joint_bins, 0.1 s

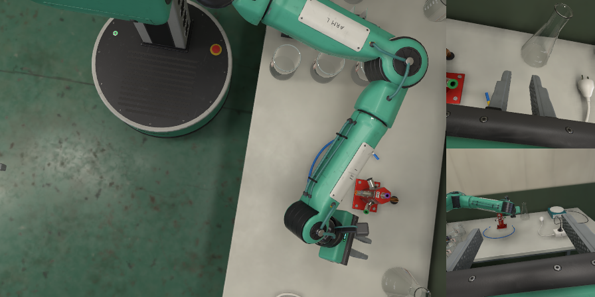R joints 59 29 -26 107 -73 61 -28, 565 -44 455, 8 99 -7, 99 -7 9, 110. L joints 53 76 -62 100 27 -93 -70, 558 676 126, 20 79 -58, 98 -15 13, 26. Torso joints 645. Camera 490 330 1169, -10 -1 -99, -17 99 0

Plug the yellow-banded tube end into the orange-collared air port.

128 128 128 128 128 128 128 255 127 122 129 121 131 118 134 61 128
